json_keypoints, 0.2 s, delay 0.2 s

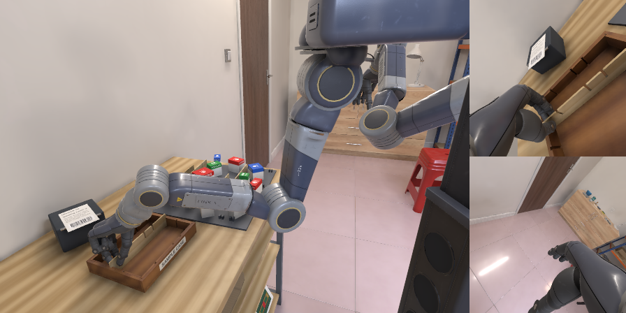R 533 -64 1058, 0 0 -100, 100 0 0, 96, tips 15 -12 123, 21 106 124, 4 106 125, -13 107 122, -28 104 102. L 27 688 822, -17 13 -98, -39 -92 -6, 3, tips 15 -37 124, 23 -56 125, 6 -56 125, -10 -43 56, -22 -42 51. Base. Camera -450 377 1259, 93 4 -37, 2 -100 -5
{"right": {"points": [533.0, -63.7, 1178.1, 474.7, -64.1, 1058.3, 590.7, -64.1, 1058.0], "thumb": [14.9, -12.0, 123.1], "index": [21.1, 105.6, 124.2], "middle": [3.9, 106.3, 125.3], "ring": [-12.6, 106.7, 121.6], "little": [-28.2, 104.4, 102.2]}, "left": {"points": [47.5, 672.8, 939.6, 22.8, 677.7, 821.7, 31.7, 698.9, 823.0], "thumb": [15.1, -37.4, 124.3], "index": [23.3, -55.5, 125.3], "middle": [6.4, -55.5, 125.0], "ring": [-10.4, -42.7, 56.0], "little": [-22.0, -41.6, 50.6]}, "base": [0.0, 0.0, 0.000]}

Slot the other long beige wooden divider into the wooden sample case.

{"right": {"points": [532.9, -64.0, 1178.2, 474.7, -64.3, 1058.2, 590.7, -64.3, 1058.1]}, "left": {"points": [49.0, 672.5, 953.7, 22.5, 673.3, 835.6, 34.9, 702.9, 837.3], "thumb": [15.1, -33.2, 124.4], "index": [23.4, -60.5, 125.3], "middle": [6.4, -60.5, 125.0], "ring": [-9.4, -39.6, 61.6], "little": [-21.0, -39.4, 57.1]}, "base": [0.0, -0.2, 0.000]}
